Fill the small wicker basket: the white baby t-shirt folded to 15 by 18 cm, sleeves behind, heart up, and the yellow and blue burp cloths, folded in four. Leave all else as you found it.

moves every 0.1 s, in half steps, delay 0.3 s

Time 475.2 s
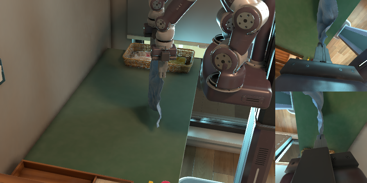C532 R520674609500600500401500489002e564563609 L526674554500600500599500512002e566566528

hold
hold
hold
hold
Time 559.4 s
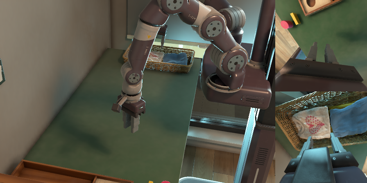C532 R529715717494600508594508468060e560608673 L496699498500600500428500569027e525579504

R490502493499530504500
R494502495500520503500
R497500498502510501500
R501498498500504500500
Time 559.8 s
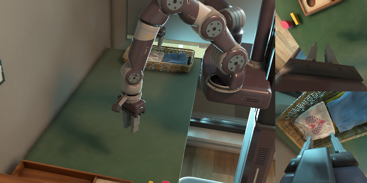C532 R526716716492599510582512444060e559608672 L496699498500600500428500569027e525579504

hold
hold
R501498498500500500534
hold
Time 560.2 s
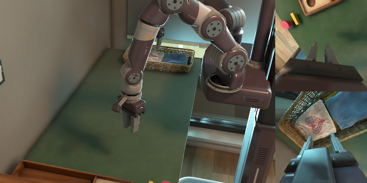C532 R525717716492599510578512438060e558609671 L496699498500600500428500569027e525579504

hold
hold
hold
hold
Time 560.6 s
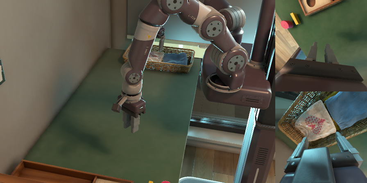C532 R525717716493599510578512438094e558609671 L496699498500600500428500569027e525579504

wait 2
R505486486500496500500 L501498498500500500506
R508474471498494499500 L501498498500500500516
R509462460498492499500
R509458450497492498500 L502500497500500500510
R510456443495490496500
R511460441496488495500 L501500498500500500509
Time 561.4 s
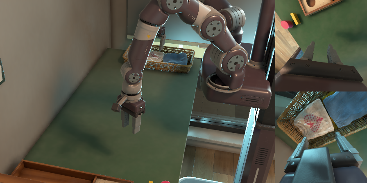C532 R526714714493599510579512440094e558605670 L496699498500600500428500569043e525579504

R512464439496490495500
R511468437497490498500 L503498500500500500506
R510472435497488498500
R509474433495488496500 L501498498500500500506
